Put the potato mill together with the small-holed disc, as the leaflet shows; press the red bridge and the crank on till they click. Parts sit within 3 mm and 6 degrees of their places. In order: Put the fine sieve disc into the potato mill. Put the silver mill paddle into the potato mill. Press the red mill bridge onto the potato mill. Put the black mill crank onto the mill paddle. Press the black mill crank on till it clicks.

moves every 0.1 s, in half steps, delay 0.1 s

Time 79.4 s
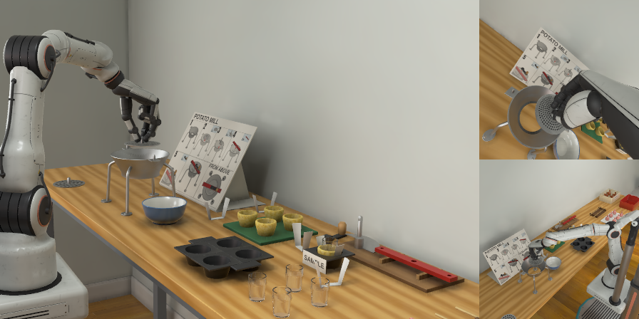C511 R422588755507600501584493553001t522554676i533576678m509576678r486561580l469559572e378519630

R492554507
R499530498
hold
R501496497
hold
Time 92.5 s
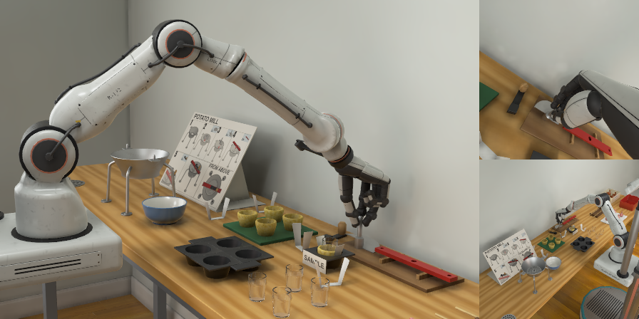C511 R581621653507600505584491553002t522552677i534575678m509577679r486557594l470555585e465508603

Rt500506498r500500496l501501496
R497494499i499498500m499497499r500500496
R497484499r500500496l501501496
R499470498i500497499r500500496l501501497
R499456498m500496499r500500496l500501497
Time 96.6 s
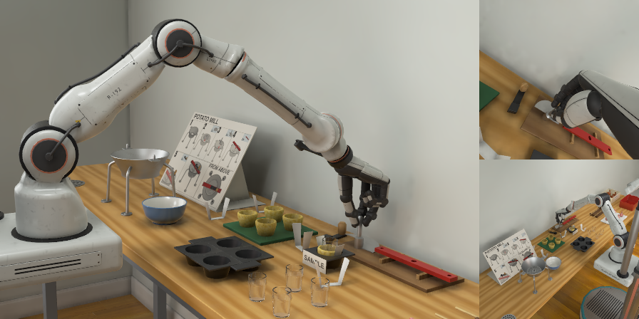C511 R581621653507600505584491553003t521553677i534578678m509578679r486557594l469555585e464508603

Rt500504498i500499499m500498498r500500499l501501499
Rt500508497i499499498m500496497r500500496l501501497
Ri499500499l501501496
Rt500506499m500496499r500500496l501501496
Rr500500496l501501496
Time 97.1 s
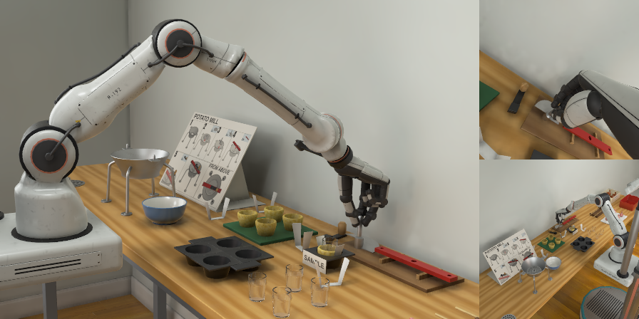C511 R581621653507600505584491553001t522555676i533577678m509577678r486557590l470556582e464508603

R499498498i500497499r500500496
R499498496r500501496l500501497
Rr500501496l500501497
hold
Ri499498499r499501497l500501497
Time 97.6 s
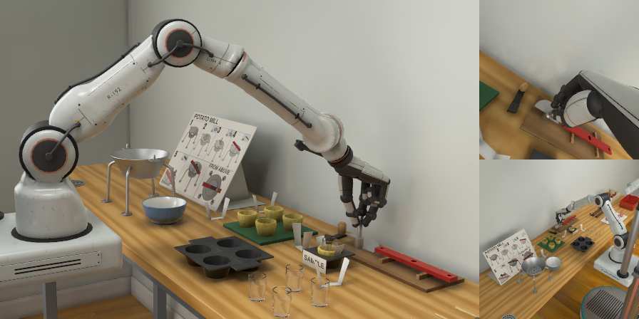C511 R581621652507600505584491553001t522555677i534577678m509577678r486558584l470558576e464508603

hold
R498492501
R498482501r500502499
R497474499
R499472498
R497468499
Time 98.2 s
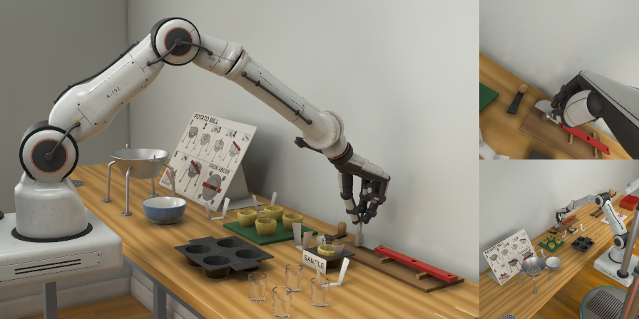C511 R581619653507600505584491553001t522555677i534577678m509577678r486560581l469559574e463507603

R497460499t500507498i499497499m500496498r500501499
R497446499l500500499
R499434498t501508498r499501498
R497434499l500501499
R497444499m499495498
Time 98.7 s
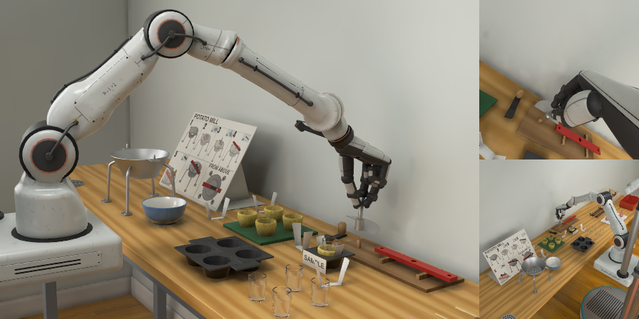C511 R581607652507600505584491553000t522555677i534577678m509577678r486561580l469559573e460503602

R498464501t500508497
R500482500
hold
hold
hold
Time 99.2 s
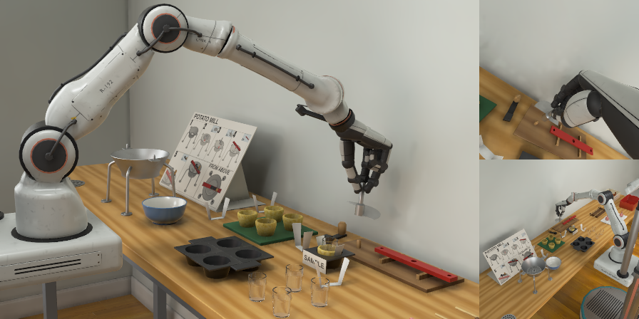C511 R581599653507600505584491553000t522556676i534578678m508576678r485561580l469560573e457500601

hold
R484476507
R464454520
R442440536
R426446545499500498500
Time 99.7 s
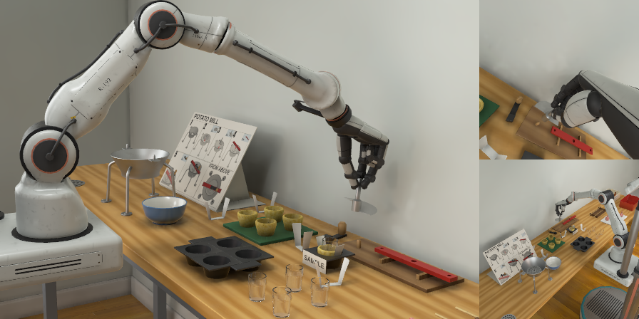C511 R578594655507600505584491553000t522556676i534578678m508576678r485561580l468560573e454497601

R420454551
R416458553500498500500
R412462554
R412464554
R413468556
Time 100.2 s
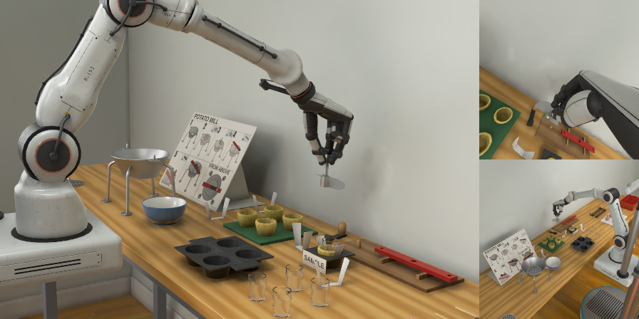C511 R556582668509599505584489553000t522556676i534578678m508576678r485561580l468560573e437487602

R411470556500498500500
R411472556
R411472556
R411474556
R411476555502498499500
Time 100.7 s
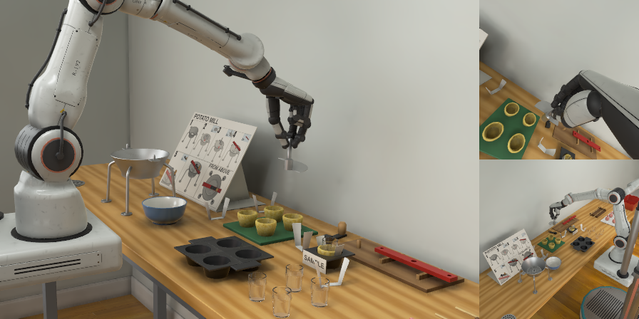C511 R533575684510599506584489554000t522556676i534578678m508576678r485561580l468560573e422481601

R409478555
R409478555
R411480556
R411482556500498500500
R409484557
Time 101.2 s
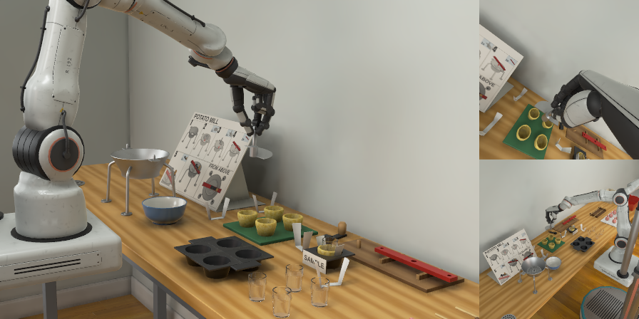C511 R509569700511599506583487554000t522556676i534578678m508576678r485561580l468560573e412478599

R409484557
R411486555
R411488555503498501500
R411490555
R409492557500498500500
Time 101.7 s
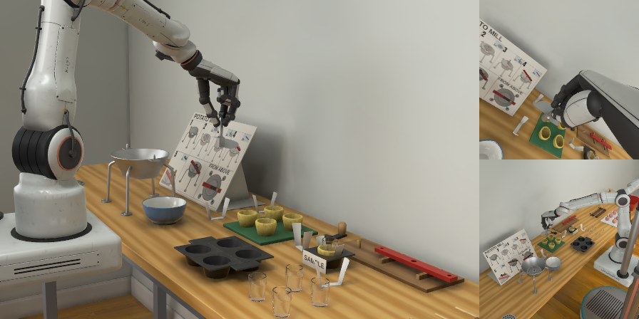C511 R484566716512599507582486555000t522556676i534578678m508576678r485561580l468560573e407478600

R411494556500498500500
R411494556
R411498555
R411500555502498499500
R411506556
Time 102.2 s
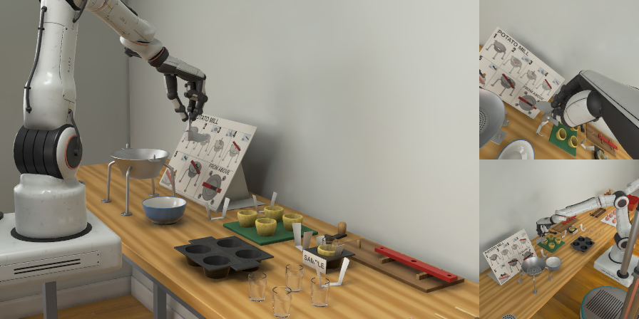C511 R460564732513599507582485555000t522556676i534578678m508576678r485561580l468560573e404479606

R411508556
R411514556
R412520554
R416530551
R421540549
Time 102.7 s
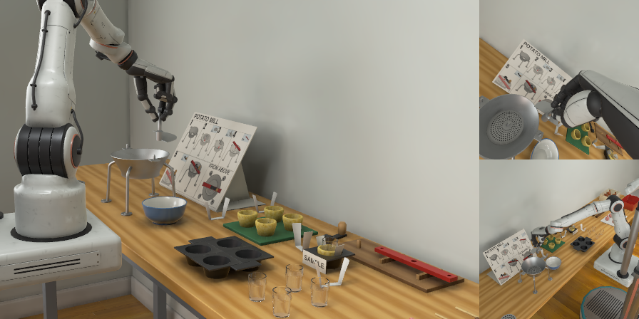C511 R435568748514599507582485556000t522556676i534578678m508576678r485561580l468560573e400484619

R434554543502498499500
R445566533
R466562519
R485548507
R498524501
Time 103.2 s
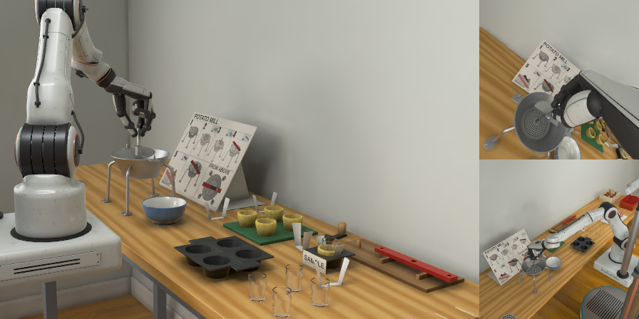C511 R419584758514599507581484556000t522556676i534578678m508576678r485561580l468560573e394491633

R499506498
hold
hold
hold
hold
